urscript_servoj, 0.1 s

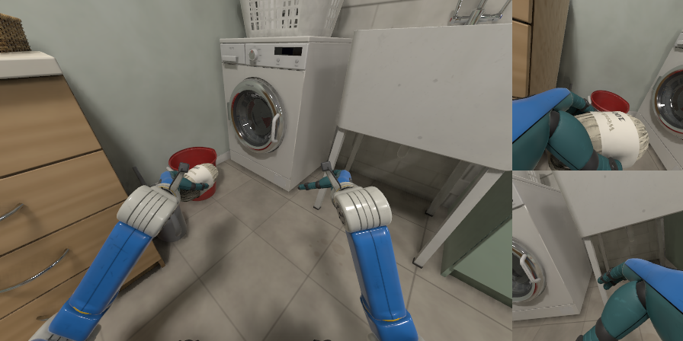R joints 21 14 -7 137 -8 -94 91, 571 -181 486, 71 46 -53, 54 -84 1, 96, tips 15 -12 123, 21 106 124, 4 106 125. L joints 23 31 -14 137 1 -95 108, 568 183 484, 71 -47 -53, -55 -84 0, 58, tips 15 -7 124, 21 -79 125, 4 -79 126. Torso joints 10. Base. Head 0 34. Camera 140 1 818, 82 0 -57, 0 -100 0
servoj([0.3690, 0.2432, -0.1236, 2.3843, -0.1338, -1.6466, 1.5854]) # right
rq_move(0) # right
set_thumb([0.015, -0.012, 0.123]) # right
set_index([0.021, 0.106, 0.124]) # right
set_middle([0.004, 0.106, 0.125]) # right
servoj([0.4078, 0.5394, -0.2395, 2.3958, 0.0212, -1.6585, 1.8859]) # left
rq_move(102) # left
set_thumb([0.015, -0.007, 0.124]) # left
set_index([0.021, -0.079, 0.125]) # left
set_middle([0.004, -0.079, 0.126]) # left
set_torso([0.010])
set_base([0.000, 0.000, 0.0000])
set_head([-0.0008, 0.6019])

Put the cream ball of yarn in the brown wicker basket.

servoj([0.3682, 0.2433, -0.1228, 2.3845, -0.1324, -1.6455, 1.5852]) # right
set_middle([0.004, 0.107, 0.125]) # right
servoj([0.4087, 0.5391, -0.2403, 2.3957, 0.0201, -1.6599, 1.8861]) # left
rq_move(141) # left
set_thumb([0.016, -0.018, 0.124]) # left
set_index([0.020, -0.073, 0.125]) # left
set_middle([0.004, -0.074, 0.125]) # left
set_base([0.000, 0.000, 0.0043])
